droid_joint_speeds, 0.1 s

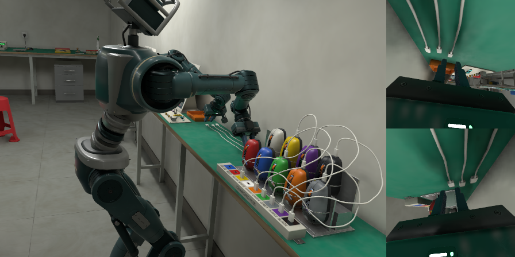R joints 92 6 -121 71 88 -104 -20, 486 -168 839, -9 -71 -70, 99 -12 -1, 23. L joints 96 22 -126 78 73 -92 -38, 544 288 840, 9 70 -71, -99 12 -1, 21. Torso joints 347. Base. Camera -367 -1222 1307, 46 84 -28, 89 -46 7

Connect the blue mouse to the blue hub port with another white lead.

[0.01, 0.00, -0.21, -0.04, 0.09, 0.18, 0.00, 0.79, -0.09, 0.01, -0.03, -0.10, -0.06, 0.10, -0.02, 0.81, 0.004, 0.000, 0.000, 0.00]
